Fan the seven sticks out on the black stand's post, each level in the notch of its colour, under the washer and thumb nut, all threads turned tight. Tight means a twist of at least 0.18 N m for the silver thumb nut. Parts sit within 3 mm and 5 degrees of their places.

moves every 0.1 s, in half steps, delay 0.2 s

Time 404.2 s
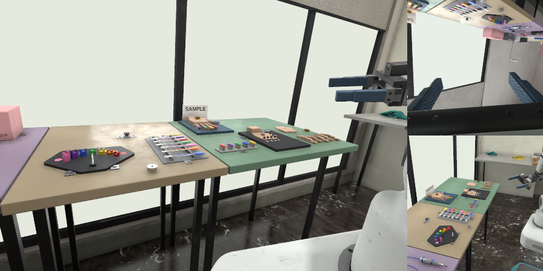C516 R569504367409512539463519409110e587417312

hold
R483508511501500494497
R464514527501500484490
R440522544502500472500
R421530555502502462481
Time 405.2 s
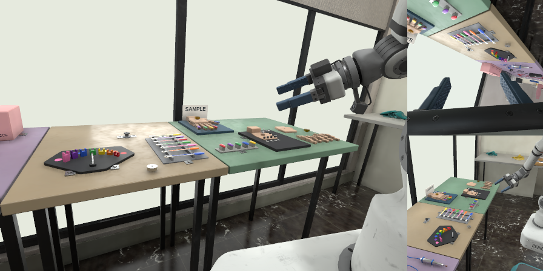C516 R544514385422549539476535409081e569413309

R408532567498492440488
R418526560499492447500
R425522554499494455500
R430520549499492457490
R430522549497492458500
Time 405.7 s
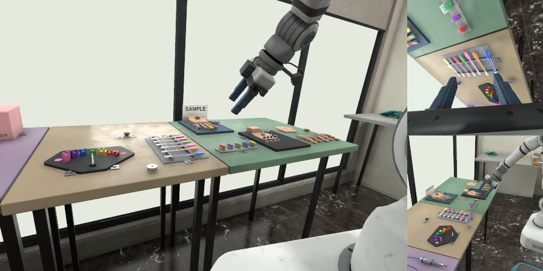C516 R518523404459585533506539408060e554414314

R430522549496492460500
R426526552495490458491
R418530558494490452500
R413540561492490449491
R413548561490488451500
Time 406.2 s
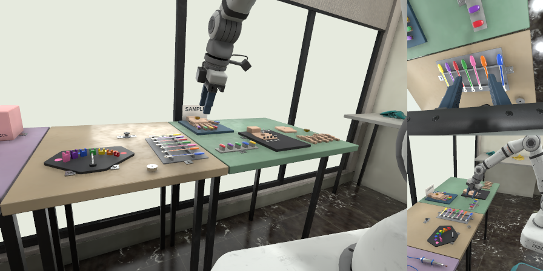C516 R500529416489596527527529408041e542420327

R421558557489490457493
R428568552490490461500
R442568541492492470500
R459560528496496481500
R476542515498498491500
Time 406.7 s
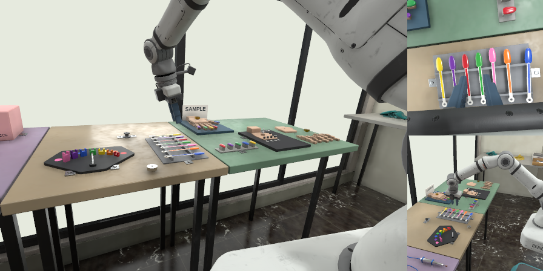C516 R479545432528594518543504410026e514447351

R488526508
R495512505500498500497
R498504502502500500497
hold
hold
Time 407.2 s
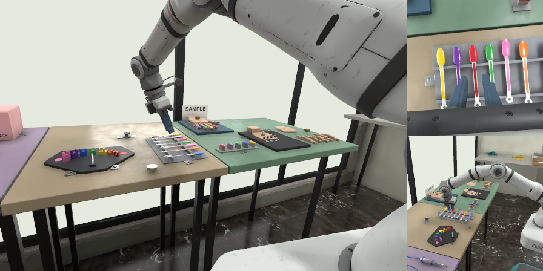C516 R474554435534592517545499411023e506462357

hold
hold
hold
R498516500
R496532499500500500497
R496540499
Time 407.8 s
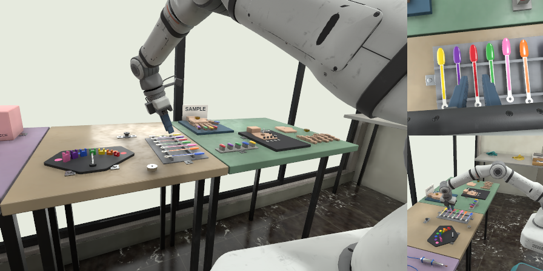C516 R474554435534592517544500410023e505462357

R498536498
R498522498
R500508500500498500480
hold
hold
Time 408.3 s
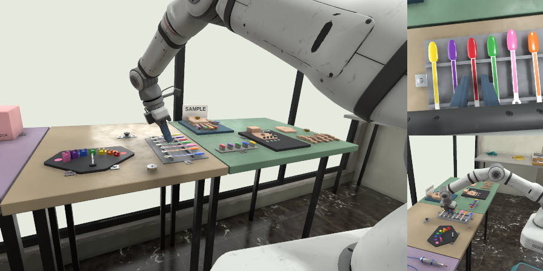C516 R473562435534592517545500411011e504466358

hold
R500496500
R498476500500498500500
R493452494500494500500
R474440470500480500500
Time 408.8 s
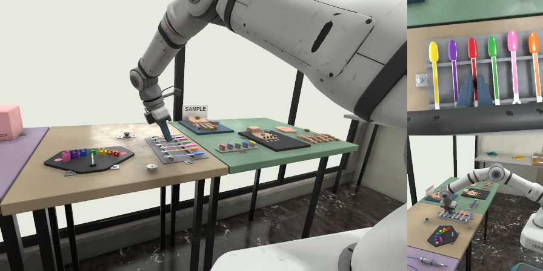C516 R473562435534592517545500411007e504466358

R451444441500468500500
R432466416500460500500
R421488402498456500500
R416500396498454500500
R416500396500454500500
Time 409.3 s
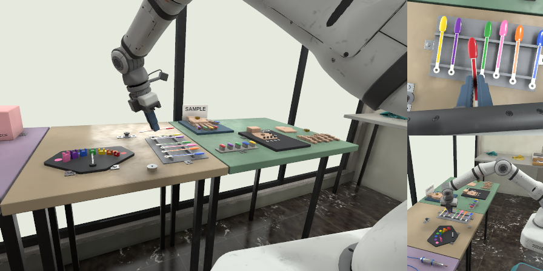C516 R461550421528592526567500426007e503453348

R419500399500458502500
R428504407500466502500
R447514432498478500500
R468520457498488500500
R486518481
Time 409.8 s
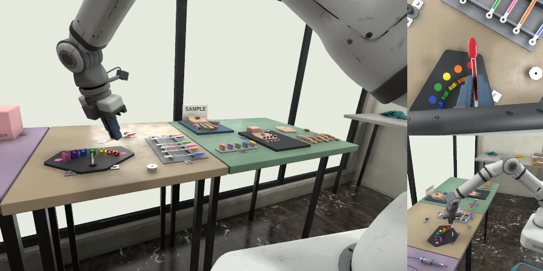C516 R440550394516593534590500456007e496446331

hold
R500500500
R500500500
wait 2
R502504502
R502508502
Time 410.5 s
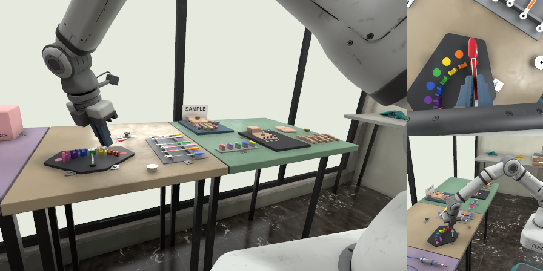C516 R437553390516593534591500459007e493447329

R500508502500498500500
R500506500
R500508500
R500510500
R500516500
